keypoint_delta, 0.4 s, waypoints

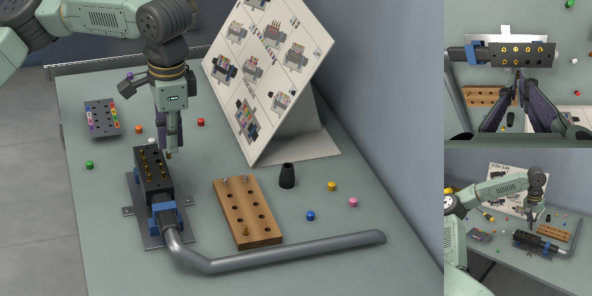R -89 785 1075, 1 100 0, -25 0 97, 4. Camera 905, 0 60 80, 100 0 0

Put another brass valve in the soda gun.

R480512515497500504500500495
